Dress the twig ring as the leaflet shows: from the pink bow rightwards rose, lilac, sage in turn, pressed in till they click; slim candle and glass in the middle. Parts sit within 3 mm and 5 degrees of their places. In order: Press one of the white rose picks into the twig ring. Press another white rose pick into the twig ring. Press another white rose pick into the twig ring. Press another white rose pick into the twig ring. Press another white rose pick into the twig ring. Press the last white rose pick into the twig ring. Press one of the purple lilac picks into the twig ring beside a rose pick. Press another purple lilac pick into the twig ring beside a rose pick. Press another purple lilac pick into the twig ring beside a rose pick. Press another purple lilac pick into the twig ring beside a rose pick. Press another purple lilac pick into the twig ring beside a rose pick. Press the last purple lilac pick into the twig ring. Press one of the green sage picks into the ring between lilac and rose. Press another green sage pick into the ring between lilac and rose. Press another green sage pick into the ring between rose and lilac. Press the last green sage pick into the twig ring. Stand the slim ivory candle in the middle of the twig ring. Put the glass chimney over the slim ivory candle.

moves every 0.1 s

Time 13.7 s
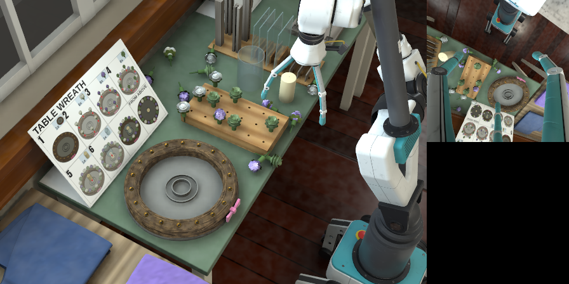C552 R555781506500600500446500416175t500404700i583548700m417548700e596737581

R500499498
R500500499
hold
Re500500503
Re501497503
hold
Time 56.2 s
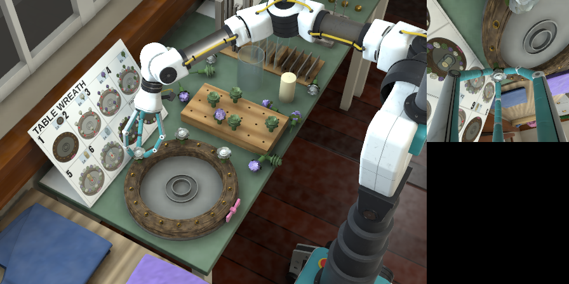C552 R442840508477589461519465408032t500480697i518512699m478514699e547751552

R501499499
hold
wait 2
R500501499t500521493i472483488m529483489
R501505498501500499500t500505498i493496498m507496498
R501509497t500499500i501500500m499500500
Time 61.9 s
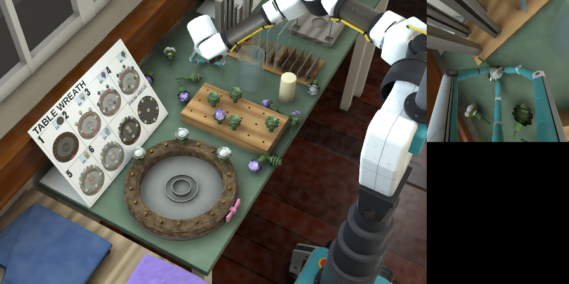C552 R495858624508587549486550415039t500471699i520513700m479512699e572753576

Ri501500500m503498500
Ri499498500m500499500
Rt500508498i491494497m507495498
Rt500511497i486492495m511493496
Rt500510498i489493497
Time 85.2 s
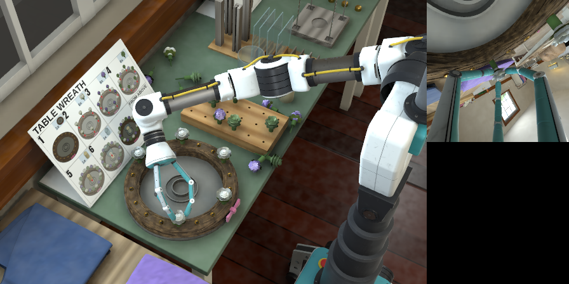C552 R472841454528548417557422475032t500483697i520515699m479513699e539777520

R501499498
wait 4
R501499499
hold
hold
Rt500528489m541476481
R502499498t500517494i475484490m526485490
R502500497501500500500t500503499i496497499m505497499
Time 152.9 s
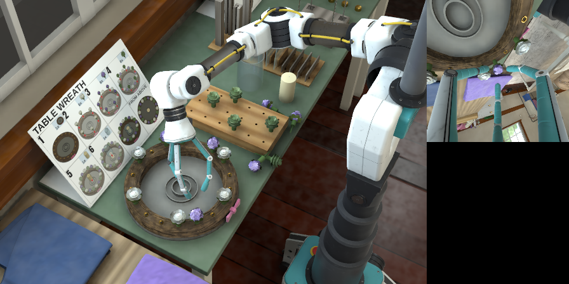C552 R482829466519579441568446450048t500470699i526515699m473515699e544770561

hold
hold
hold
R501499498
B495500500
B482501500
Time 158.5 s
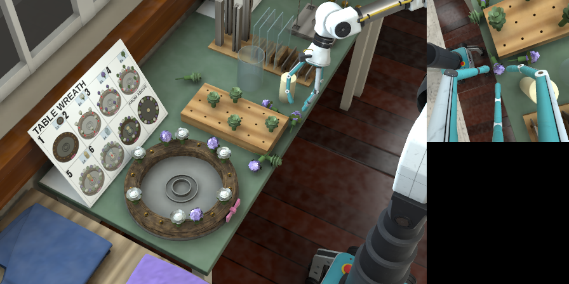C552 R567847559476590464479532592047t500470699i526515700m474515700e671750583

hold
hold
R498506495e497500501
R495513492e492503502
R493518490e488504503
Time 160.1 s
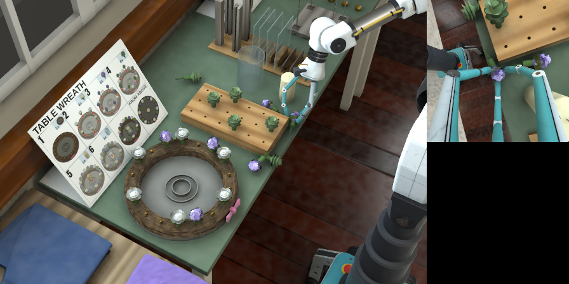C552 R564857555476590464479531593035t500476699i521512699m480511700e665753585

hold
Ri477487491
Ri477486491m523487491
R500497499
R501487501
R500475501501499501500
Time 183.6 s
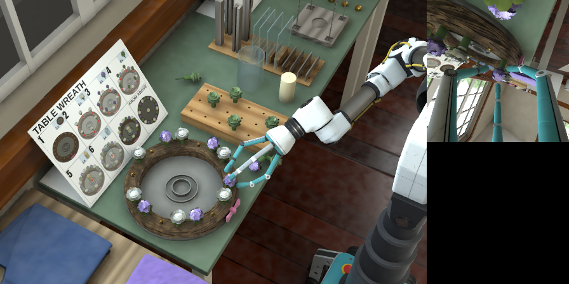C552 R511840484421542455546492412049t500469700i526515699m473516699e645803566

R518485517512500481500t500498500i502501500m499501500e479452533
R515490519519499470500e457451528
R515495519524498462500e435448521
R515498519526497458500
R515499519526496458500
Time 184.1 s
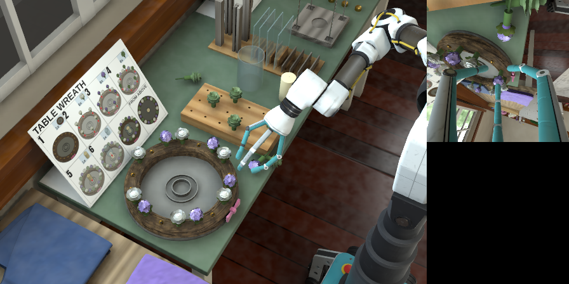C552 R520839495449581471544496410053t500467700i528516699m472516699e625783576

R512500520525496459500
R510501517523497462500
R507504512519498469500
R505509507513499478500
R503514504507499488500
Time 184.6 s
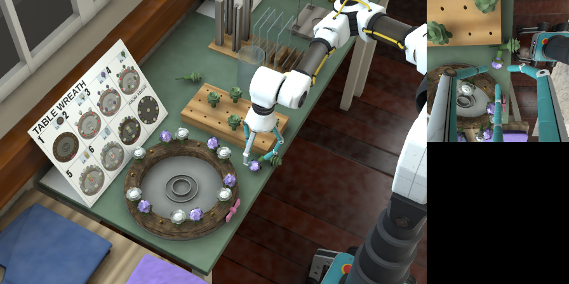C552 R528842504497600498547499412053t500467700i528516699m472516699e595767570

R502514502
hold
hold
hold
hold
R504497499501505500500
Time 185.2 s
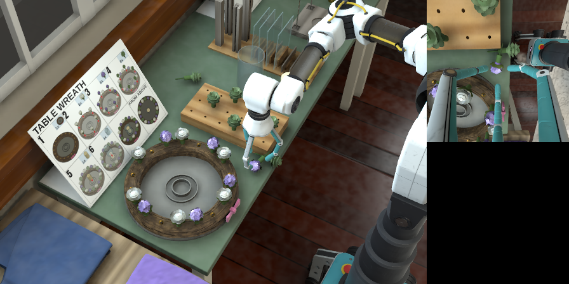C552 R528846505501600500547500412053t500467700i528516699m472516699e593768568

R510493501503511499500
R523490504505521499500
R533489506506529499500
R537492506507531499500
R532497505506528499500
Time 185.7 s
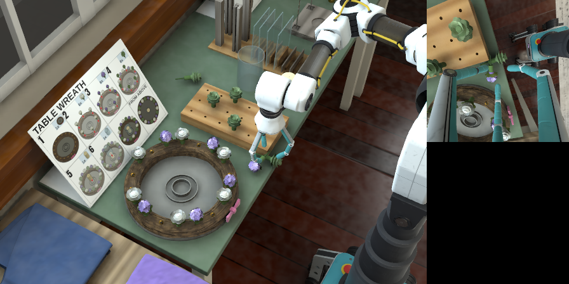C552 R539843507503600506517505402053t500467700i528516699m472516699e597768571

R521506504505518499500
R511514503
R505513501501503500500
hold
hold
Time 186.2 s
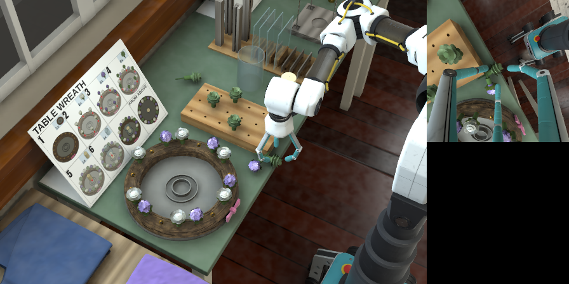C552 R544847509505599509501509400053t500467700i528516699m472516699e600771572

hold
R500507500
R500515501
R501522502
R501522501500499500500
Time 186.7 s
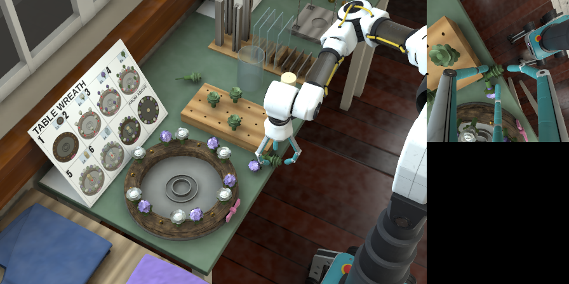C552 R545852510505599509501509400053t500467700i528516699m472516699e601774571

R501520501
R501515501t500503500i498499500m502499500
R501509500t500505500i496498500m504498500
Rt500505500
R500500498t500505500i496497500m504498500
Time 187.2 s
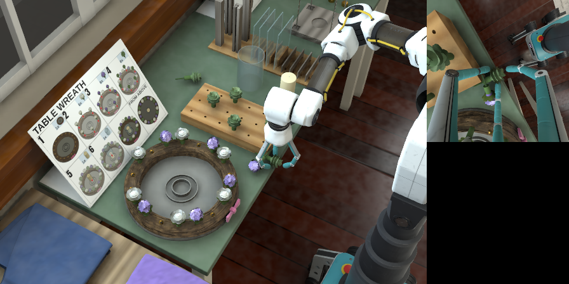C552 R545858510505599509502509400044t500472700i525515699m476515699e602777571

Rt500505500i496497500m503498500
Rt500505500i496498500m503498500
R500499499t500505500i496498500m503498500
Rt500501500i499500500m503498500
Rt500503499i496497499m503498499
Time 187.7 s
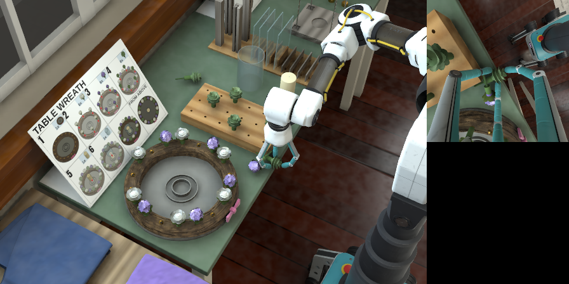C552 R545858510505599509502509400036t500477700i522513700m479513699e602777571

Rt500509497i488493496m511493497
Rt500516495i480488493m518489494
Rt500517495i479487492m520488493
Ri479487492
Rt500515495m519490493
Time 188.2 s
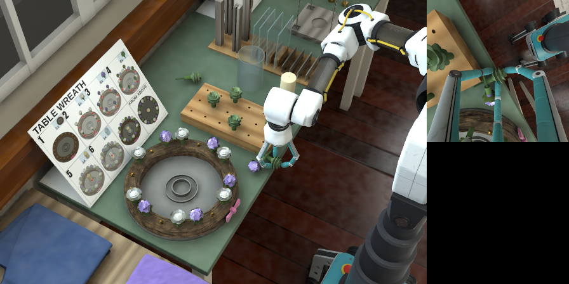C552 R545858510505599509502509400032t500480699i520512699m480511699e602777571

hold
hold
R501499499
R503499498
R505498496
R509499494
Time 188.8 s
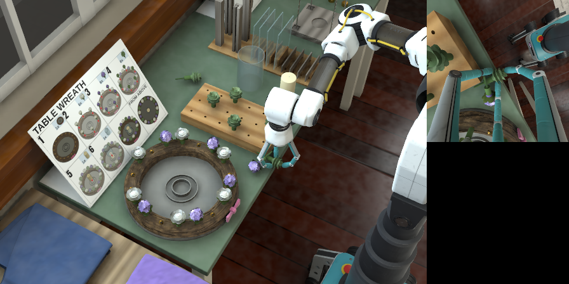C552 R545858510505599509502509400032t500480698i520512699m480512699e603777571

R512499492
R517501490t500514496m520490493
R520502488
R523502486e506503502
R525501485
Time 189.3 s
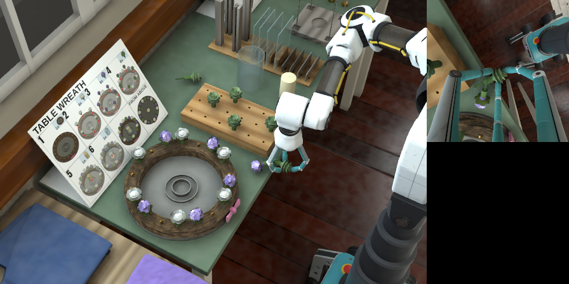C552 R553858506505599509502509400032t500480698i521512699m481512699e605779571

R523498486
R521495487
R514485491
R503473495
R483461501500499499500
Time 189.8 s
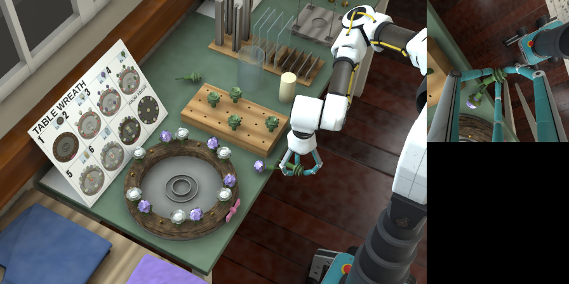C552 R560854501505599509502509400032t500480698i521512699m481512699e605778572

R464455506500497499500
R448454515500495499500
R440458524500494500500t500513496m520491493
R441466538500494500500
R446474550500494500500
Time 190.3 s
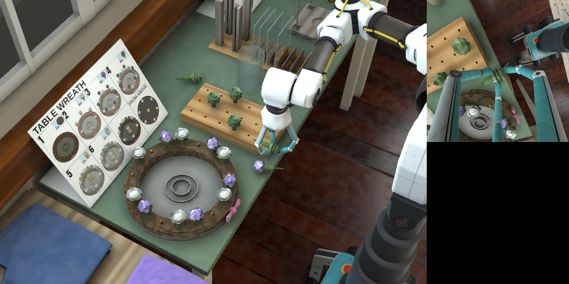C552 R539836510505599509509509401032t500480698i521512699m481512699e596765571

R457484563500493500500
R468494571501493501500
R484507574501493501500
R497517571501494501500e533498517
R507526561501495501500e534503515
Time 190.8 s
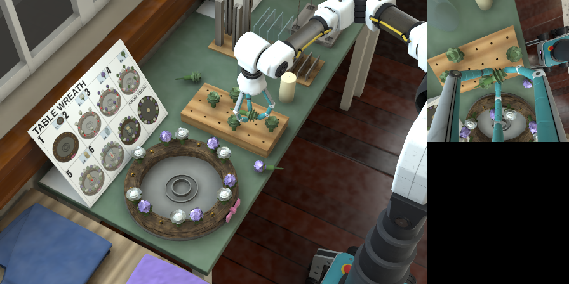C552 R526835541504599510519509402032t500480698i521512699m481512699e604760577

R510529546
R508529527501498500500
R504524512
R501515503
hold
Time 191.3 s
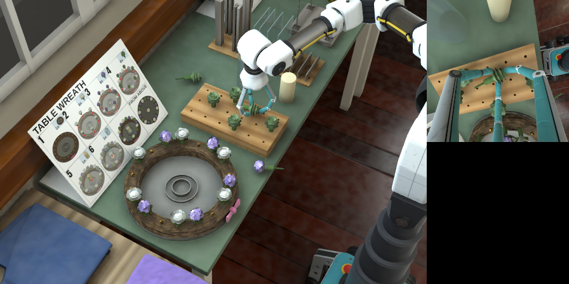C552 R529847554504599510522509403032t500480698i521512699m481513699e611764579

hold
R500499499500500501500i478488492
hold
hold
Rt500510498i483491494m515493495
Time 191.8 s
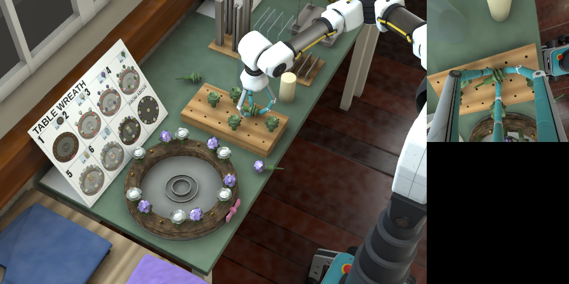C552 R529848554503599510522509403032t500480698i521512699m481512699e612764579

R500498498t500503499i494497498m505498498
Rt500499500i501500500m499500500
Rt500499500i501500500m499501500
Rt500498500i501501500m499501500
Rt500498500i501501500m498501500
Rt500493500i504503500m495502500
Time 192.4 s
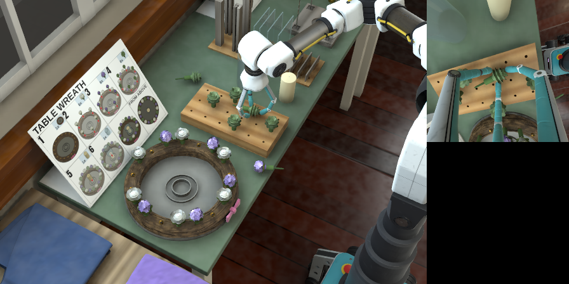C552 R529847554503599510522509403038t500477699i523514699m479514699e612764579

Ri504502500
Rt500495501i502501500
Rt500498501
hold
R501498499t500499500m499500501
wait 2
R500496498
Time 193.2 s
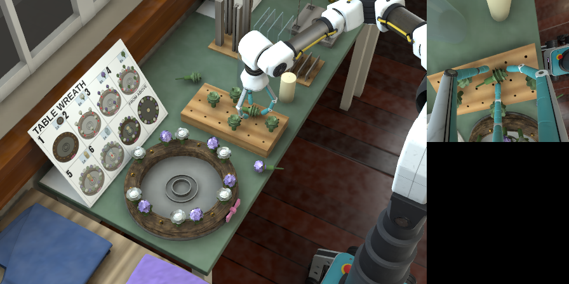C552 R529847554503599510522509403049t500469700i526516699m473516700e612764579

R500487496
R499477491500499499500
R498469475498497496500
R496468456496495492500t500497500i502501500m498501500
R494475438494494490500
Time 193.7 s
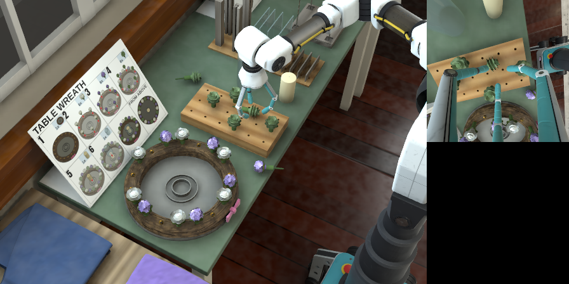C552 R528837544508599507526505404051t500468700i527516700m472516700e607761578

R494487427493493489500t500498500i502501500e455497477
R494499423493493489500
R495508425493493490500
R496517435493494491500
R499523449494496493500
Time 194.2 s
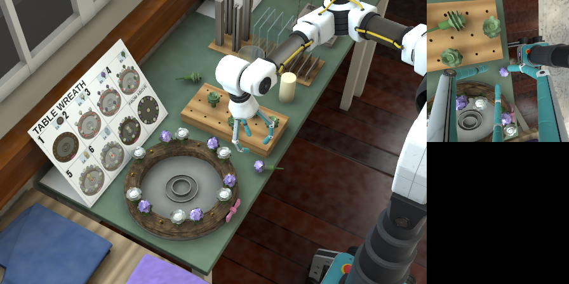C552 R527838514522598499535492407054t500467700i528517700m471517700e587763566

R502525468
R504523484498499499500
R504515494
hold
hold
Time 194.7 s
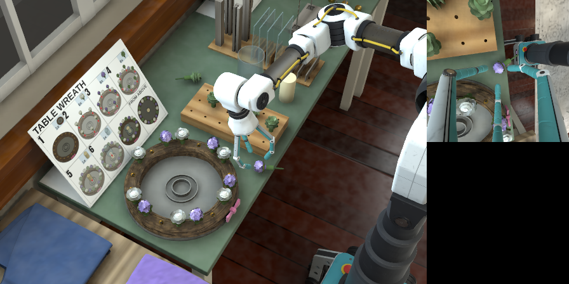C552 R528847506525597496536487408054t500467700i528517700m471517700e584769562

hold
R503507498500499500500
R506515497501498499500
R508522497
R508523497501498500500
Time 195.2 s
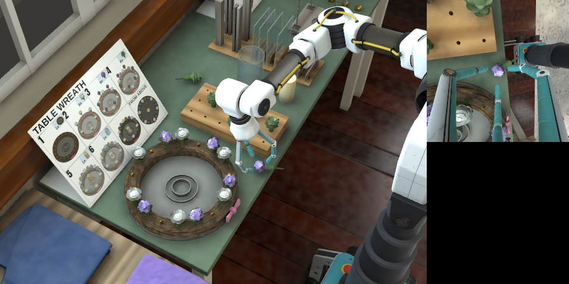C552 R529851506526597497538487408054t500467700i528517700m471517700e585771561

R507520498
R506515498t500503500i498498500m503498500
R503508498500500500500t500505500i496497500m505497500
Rt500505500
R500500499t500505500i495498500m505497500
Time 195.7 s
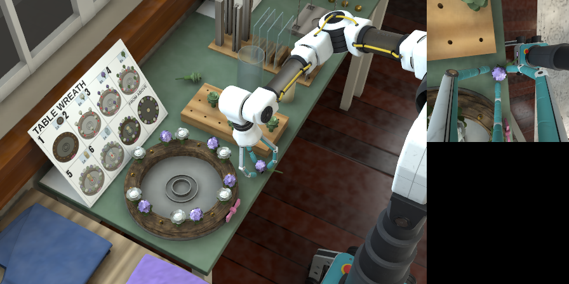C552 R531857505526597498539487409044t500472700i525514700m476514700e586774561

Rt500505500i500501500m505497500
Rt500505500m505497500
Rt500501500i502501500m505497500
Rt500503499i496497499m504497498
Rt500507498i489493498m509494497
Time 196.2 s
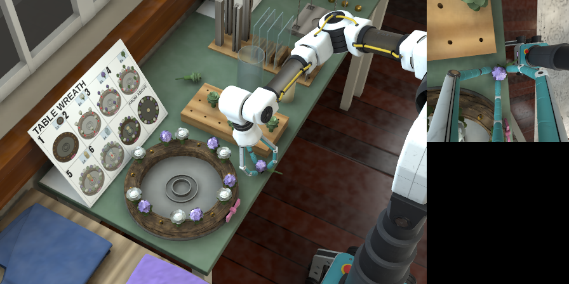C552 R531858505526597498539487409038t500475699i525515699m481511699e586774561

Rt500510497i487492497m510494496
Rt500511497i486492496m512493496
Rt500513496i484491495m515492495
Ri484490495
hold
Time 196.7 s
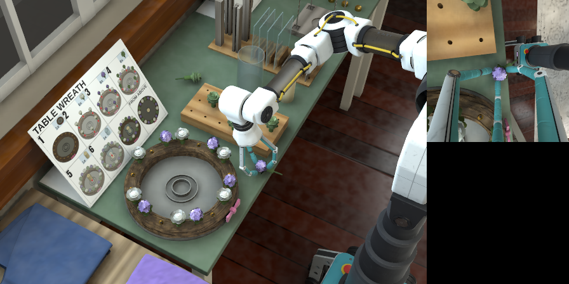C552 R531858505526597498539487409035t500477698i524515700m482511699e586774561

R500498499t500511497i484489495m514491495
R498489499
R494477498500500501500
R485462497500500505500e495479505
R476450496500500510500
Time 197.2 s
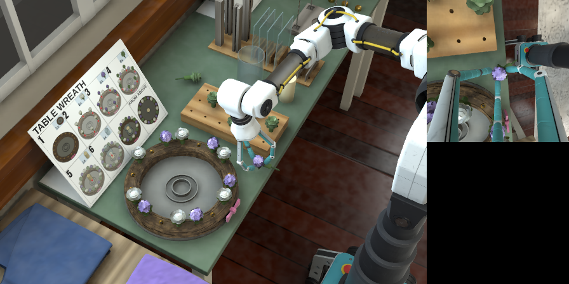C552 R528849505522597498539489409035t500477698i524514700m482510699e585771561

R466444495501499516500
R460444493501499521500
R454448492501499523500
R450452491501499525500
R446458491501499525500
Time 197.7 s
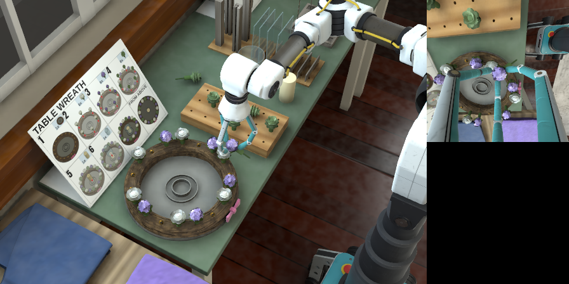C552 R506826503490600499542504409035t500477698i524514700m482510699e583761563

R442464490501499525500
R439470490502499525500t500512497i483487494m516491494
R437475490502499525500t500514496i481486493m518490493
R436481489502499526500t500515496i479485492m520489493
R435488490502499526500t500516495i477485491m520488492
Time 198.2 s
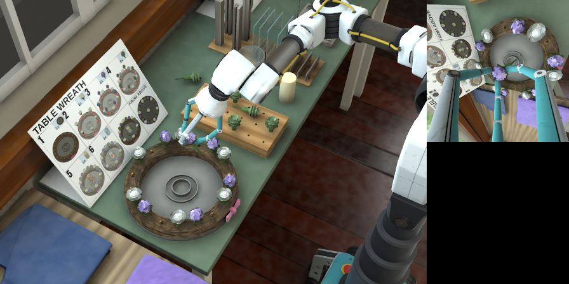C552 R476814499454589501539521410034t500477698i524514699m483510699e578759559

R434497490502499527500
R435505490502499528500
R438516490503499529500
R443525490503499528500
R453533492502499523500
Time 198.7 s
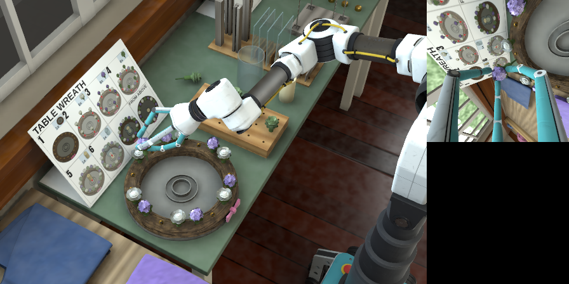C552 R446817496423564504527538412034t500477698i524513699m482510699e574772550

R464536493502499518500
R479533495
R491528497
R498517499t500514497i480487493m517491495
Rt500511497i484489494m513493496
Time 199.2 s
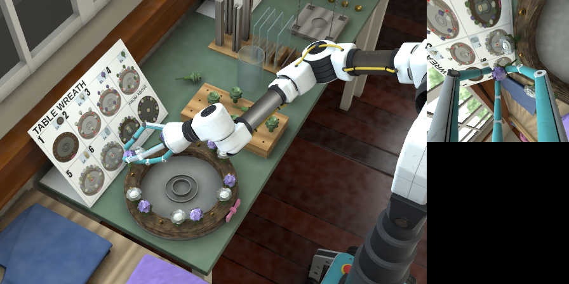C552 R438828495416554504523542412035t500477699i524513699m482510699e574785542

R500502499500500501500
Rt500511497
hold
Rt500514496i480487493m517491494
R501501498501500500500t500521494i472482489m525486490
R501504497503500499500t500522493i471482488m526485489
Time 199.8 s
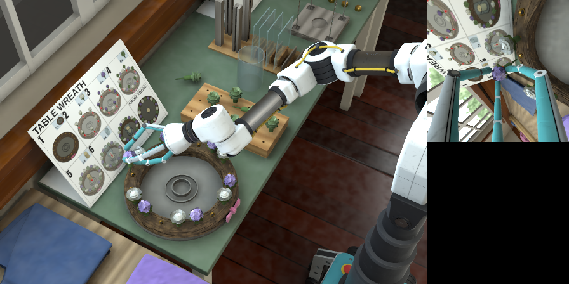C552 R438829495416554504523543413034t500477699i524513699m482510699e575786542

R502506497504500499500
R501505497504500499500i470481488
R501505498e498498498
R501506498
R500506498
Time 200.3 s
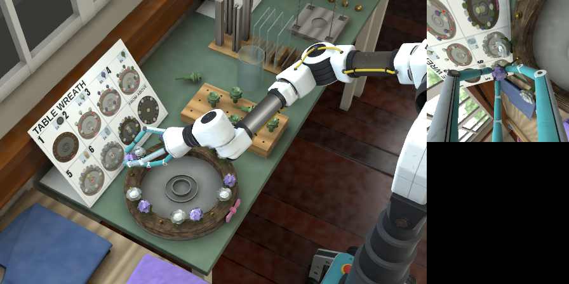C552 R438832495416555507523546414034t500478698i524513699m483510699e574785540

R501507498
R500506499
R500506499
R500506499
R500506499t500522493i469480487m527485489
